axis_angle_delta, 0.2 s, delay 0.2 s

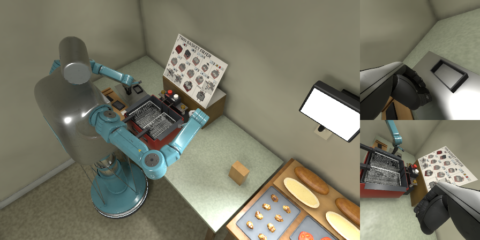R 402 -420 1131, 0 0 -100, 64 77 0, 0, tips 21 44 81, 17 48 124, 6 44 75. L 426 301 842, 0 0 -100, -20 -98 0, 21, tips 20 -25 124, 21 -60 125, 4 -63 125. Base. Camera -144 -946 2139, 41 47 -78, 75 -66 -1

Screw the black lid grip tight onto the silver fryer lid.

right position: 0.0 0.0 0.0; thumb: 0.0 0.0 0.0; index: 0.0 0.1 0.0; middle: 0.0 0.0 0.0
left position: -0.2 0.0 -0.3; rotation: 0.00 0.00 -1.00 13.9; gripper: 0.6; thumb: -0.3 -3.0 -1.1; index: -0.1 1.8 -0.7; middle: 0.1 1.1 -0.4
base: 0.0 0.0 0.0
